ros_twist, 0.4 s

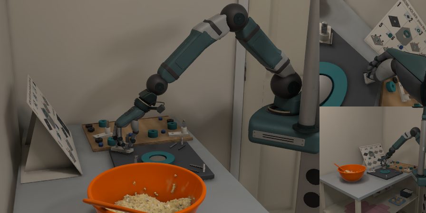R 486 452 56, 0 0 -100, 70 71 0, 6, tips 15 37 124, 24 56 125, 6 59 124. Base. Camera -313 1590 606, 48 -83 -28, -86 -50 0

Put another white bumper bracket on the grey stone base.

twist: {linear: {x: -0.001, y: 0.001, z: -0.013}, angular: {x: 0.00, y: 0.00, z: 0.00}}
gripper: {position: 0.004}
thumb: {thumb_x: 0.001, thumb_y: 0.004, thumb_z: -0.001}
index: {index_x: 0.000, index_y: 0.000, index_z: 0.000}
middle: {middle_x: 0.003, middle_y: 0.002, middle_z: 0.001}
cmd_vel: {linear: {x: 0.000, y: 0.000}, angular: {z: 0.000}}
